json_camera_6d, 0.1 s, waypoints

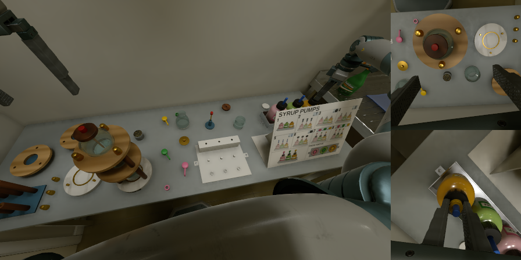R 679 -186 762, 0 57 82, -66 61 -43, 23. L -354 -83 313, 0 57 82, -97 21 -15, 128. Base. Head -15 55. Camera 1490, 0 -57 -82
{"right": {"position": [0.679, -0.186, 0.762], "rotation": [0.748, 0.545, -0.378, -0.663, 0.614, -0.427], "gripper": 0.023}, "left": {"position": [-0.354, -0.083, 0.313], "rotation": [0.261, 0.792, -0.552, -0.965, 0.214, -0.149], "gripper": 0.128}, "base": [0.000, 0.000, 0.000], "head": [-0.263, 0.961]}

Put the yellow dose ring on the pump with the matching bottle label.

{"right": {"position": [0.679, -0.182, 0.767], "rotation": [0.748, 0.547, -0.377, -0.664, 0.617, -0.423], "gripper": 0.036}, "left": {"position": [-0.355, -0.083, 0.312], "rotation": [0.261, 0.793, -0.551, -0.965, 0.215, -0.148], "gripper": 0.128}, "base": [0.000, 0.000, 0.000], "head": [-0.278, 0.957]}
